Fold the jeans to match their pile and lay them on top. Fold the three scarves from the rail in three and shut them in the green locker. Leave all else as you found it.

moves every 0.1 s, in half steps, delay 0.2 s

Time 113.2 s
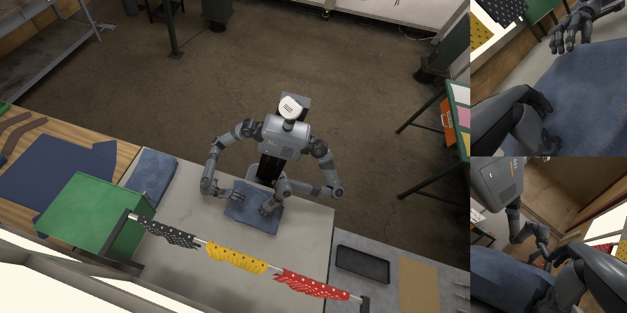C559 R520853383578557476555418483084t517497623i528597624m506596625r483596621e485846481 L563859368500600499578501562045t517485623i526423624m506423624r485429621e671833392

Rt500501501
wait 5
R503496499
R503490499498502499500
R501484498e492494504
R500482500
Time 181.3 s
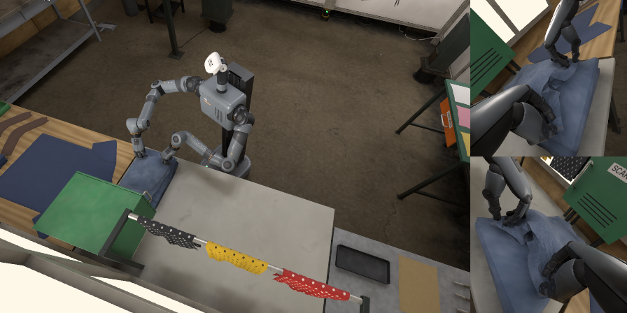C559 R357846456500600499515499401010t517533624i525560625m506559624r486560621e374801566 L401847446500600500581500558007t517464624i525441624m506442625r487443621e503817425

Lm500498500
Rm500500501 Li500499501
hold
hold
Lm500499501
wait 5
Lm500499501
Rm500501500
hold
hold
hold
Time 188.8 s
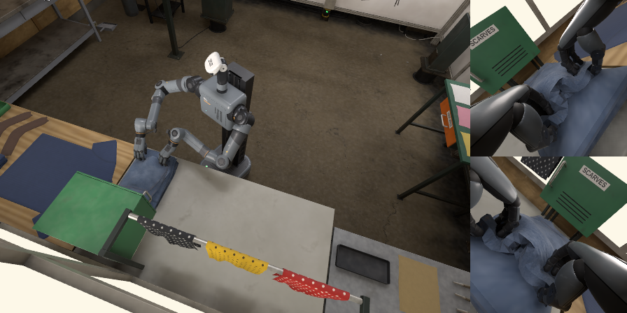C559 R358847453498598482490481402035t517522623i526572624m506575624r485572621e379807573 L396847445489598485558519579024t518467621i526430624m506423623r485426621e495820430

L501510498r500505500
R499508497i501506501 Lt499503500r500504500
Rt500502500i500501500m500501500r500498500 Lm500504500
Rt500506500i500498500m500499500r501494500 L502508501t499503500i500498500m500503500r500500499
Rt500502500i500500499m500499500r500499500 Lt500506501i500496500m500502500r500497500
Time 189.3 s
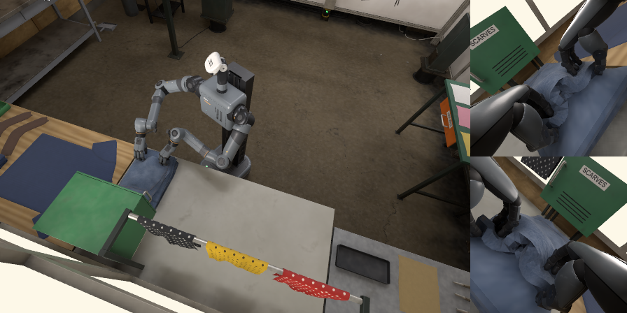C559 R358847453498598481490481402042t517517624i526574625m506577624r485576621e379807573 L396847445489598485558519579028t518472623i526430625m506424625r485430621e495819430

Rt500502500i500499500m500500501r500498500 L501510498t500507501r500495500
Rt500499500i500502501m500498501r500502500 Li500496500
Ri500502501m500497501 Lm500503500r500496500
R498510499t500502500i500499500m500496500r500499500 Lt500497500i500501500m500501500r500504500
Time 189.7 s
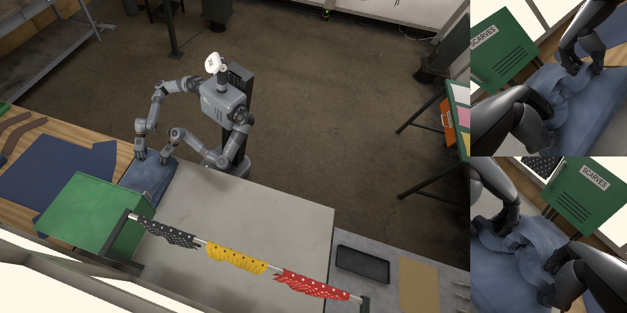C559 R358847453498598481490481402038t517520624i526573624m506576624r485573621e379807573 L396847445489598485558519579035t517477623i526428625m506424625r485428621e495820430

Rt501507499i500497499m500498499r500495500 Lt500491499i500504500m500503500
Rt501516497i499492499m500496499 Lt501485497i499507499m500504499
Rt502521495i499489498m500495499r500496500 Lt501484496i499508498m500505499r500503500
Rt502524493i499486497m500492499r500497500 Lt502483495i499510497m500507498r500503500
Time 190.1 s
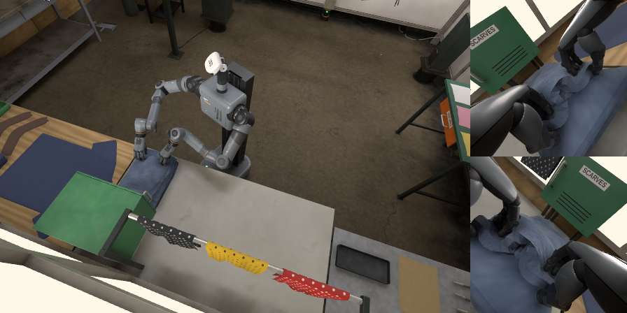C559 R358847453498598481490481402033t517523623i526571624m506574624r485571621e379807573 L396847445489598485558519579032t517475623i526429625m506424625r485429621e495820430

Rt502517494i499488497m500492499r500496500 Lt501488497i499508498m500507499r500503500
Rt501514495i499488497m500492499r500495500 Lt502485495i499511498m500508499
Rt500508498i499490498r500495500 Lt502483494i499513497m500509499r500504499
Rt501511496i499488497m500494499r500495499 Lt503478490i499517495m500511498r500505499
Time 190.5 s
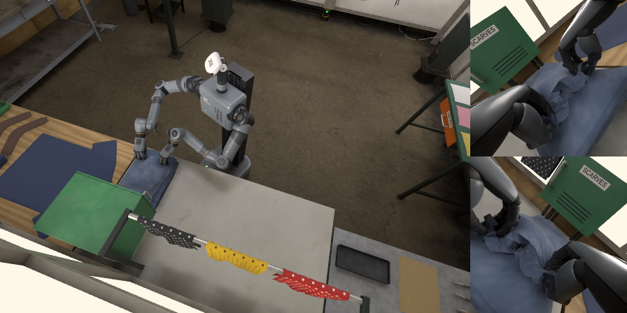C559 R358848453498598481490481402008t519541619i525564623m506568623r486568621e379807573 L396847445489598485558519579014t518462620i525434623m506427623r485431622e495820430

R499510502t501511496r500496499 Lr500506499
Rt501515494i499486495m500493498r500496499 Lt503478489i498519493m500511497r501506500
Lt503480490i498519494m500511497
Rt503522489i498481493m500491497r500497500 L503510503t503477488i498521493m500512497
Rt503525487i498480492m500490497r500497500 Lt503475487i498522492m500512497r500505499
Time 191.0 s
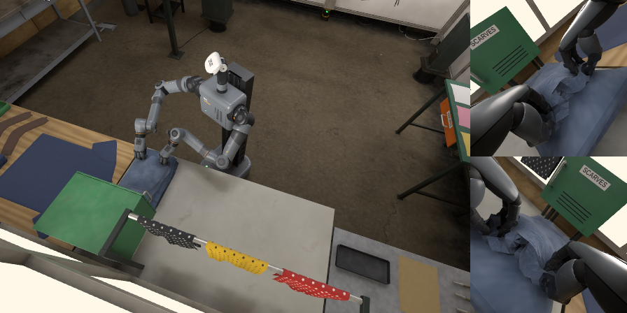C559 R358848453498598481490481402007t518541620i525563624m506565623r486563621e379807573 L396847445489598485558519579007t518457619i525436624m506431624r486434621e495819430

Rt503526486i498479492 Lt503474486i498523492r500506499
Ri498478491m500490496r500497500 Li498523491m500512496
Rt504527486m500489496r500496500 L501510503t504474485i498524491m500512496r501508497
Lt504473485m500512496
Ri498477491 Lm500512496r501507497
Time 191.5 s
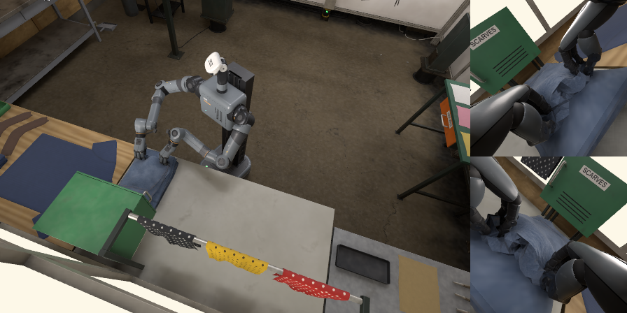C559 R358847453498598481490481402005t518542620i525562624m506564624r486561622e379807573 L396847445488598485558519579005t518457620i525436625m506434624r486437622e495819430

Rt504527485m500488496r500496499 Li498524490m500512496
R499510504 Lt504472484
Rt504528485i498476490 Li498525490
Rm500488495r500496499 L503510503
hold
Rt504529484i498476490m500487495 Lm500512496
Rr500496499 Lt504471484
Rr501491496
L501510503m500513495
hold
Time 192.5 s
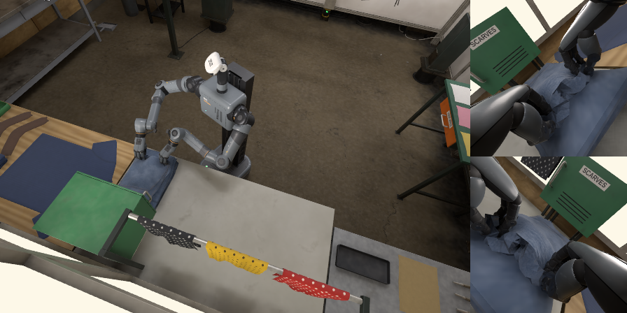C559 R358847453498598481490481402004t518542621i525562625m506563624r486560622e379807573 L396847445489598485558519579005t518457621i525437625m506435624r486440620e495819430

Ri498475490r500495498 Li498526489
R499510502503500499500
Ri498475489 Lt504471483
Rt504530483m500487495
Rt504531483
hold
Ri498475489
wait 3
R499506504 L501508503
R499502504 L503504503
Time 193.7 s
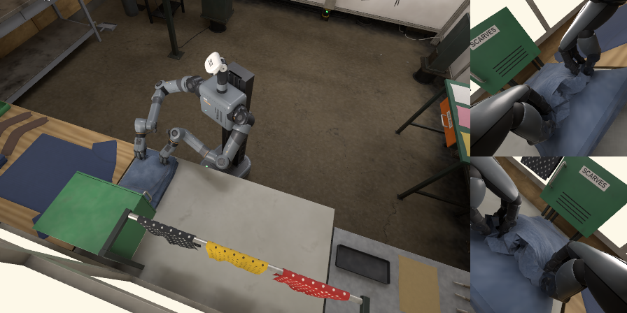C559 R358847453498598481490481402004t518541621i525561625m506563625r487556620e379807573 L396847445489598485558519579004t518457621i525437625m506435624r486440620e495819430

R499498504 L503498503
R498492506 L505494504
R497488508500500500500 L505490504500500500500
R497486508 L507490504
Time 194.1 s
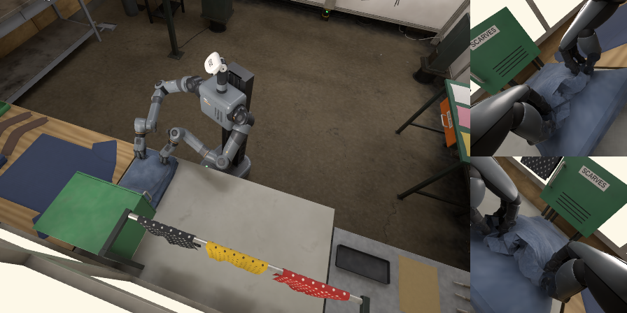C559 R358846453498598482490481402004t518541621i525561625m506563625r487555620e378807573 L396846445489598485558518580004t518457621i525437625m506436624r486441620e495819430

R497488508 L507490504
R497490508498502499500 L508492503
R497492508 L508494503498498499500
R497494509498504499500m500487494 L509494503497496501500t504470483
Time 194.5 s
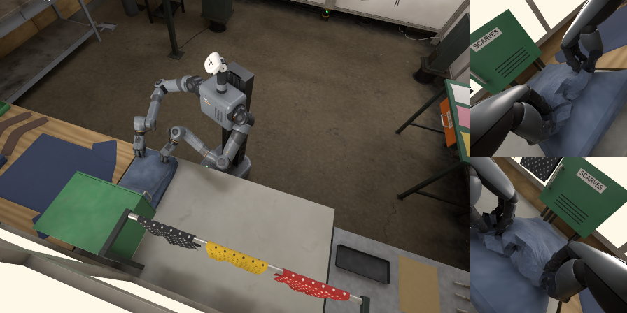C559 R357844454498598481490481402004t518542621i525561625m506563625r487556620e378805574 L397844446489598485558519579003t518457621i525438625m506437624r486441620e495819430

R496494511497506501500 L511494504
R498494514 L513494504497498501500m500512495
R495494515497504501500i498475489 L515494505
R493494515497506501500 L516496503498496499500
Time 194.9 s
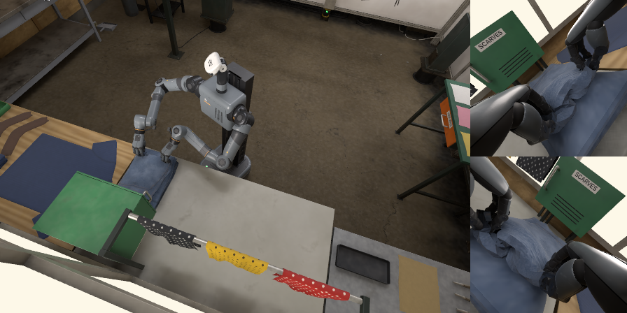C559 R357842456497598479487479403004t518542621i525561625m506563625r487556620e379805577 L399842446488598483556520580003t518457621i525438625m506437624r486441620e496819430

R494496517498506499500 L518496504497496501500
R494498519498506499500 L519496506
R494498519 L518498504
R492498516499504502500 L516498503498496499500
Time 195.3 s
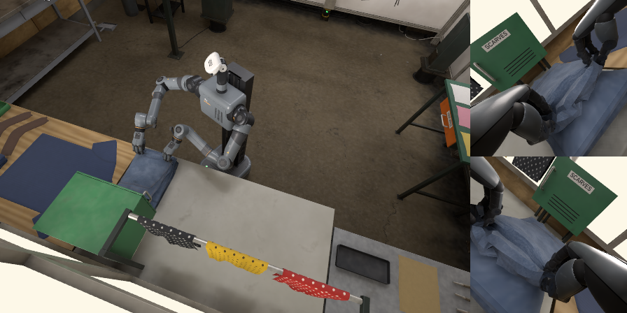C559 R356842459497597478484477404004t518542621i525561625m506563625r487556620e380804580 L402842447488598482555522581003t518457621i525438625m506437624r486441620e497820430

R492498512 L514500502
R491498510 L513502500i498525489
Rm500486494
R489500507
